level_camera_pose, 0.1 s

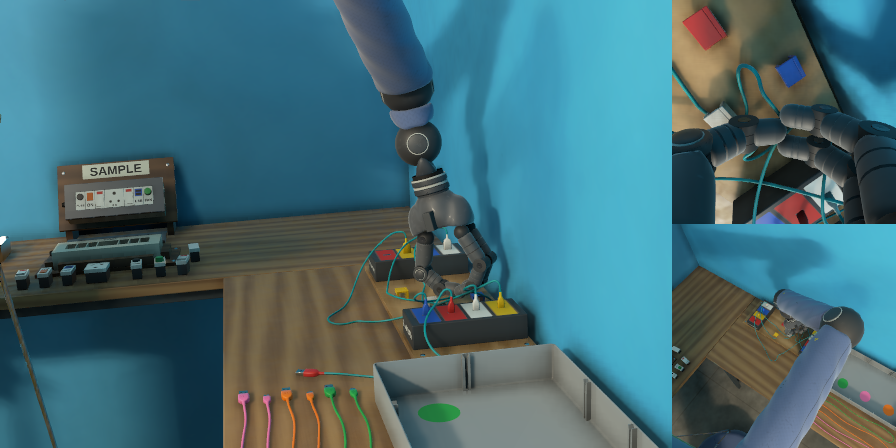R 181 496 1452, 23 96 -13, 85 -26 -46, 0, tips 0 -10 160, 15 6 161, -15 5 161. Base. Camera 537, -2 24 97, 100 6 0
R545624613523596487585474454000t500500500i500500500m500500500 B500500500

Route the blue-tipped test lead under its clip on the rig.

R547627613516598491587482453000t500505497i500496498m500496498
